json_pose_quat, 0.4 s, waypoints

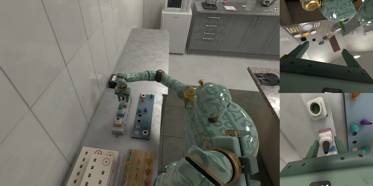R 514 -456 939, 0 0 -100, -96 29 0, 51. L 183 264 1436, -84 -25 -48, -5 -84 54, 110. Base. Camera 483 421 1846, -8 -72 -69, -99 11 0
{"right": {"position": [0.514, -0.456, 0.939], "rotation": [0.001, -0.595, 0.804, -0.001], "gripper": 0.051}, "left": {"position": [0.183, 0.264, 1.436], "rotation": [0.234, 0.846, -0.157, -0.452], "gripper": 0.110}, "base": [0.000, 0.000, 0.000]}

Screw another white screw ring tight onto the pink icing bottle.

{"right": {"position": [0.514, -0.455, 0.941], "rotation": [0.001, -0.868, 0.496, 0.001]}}
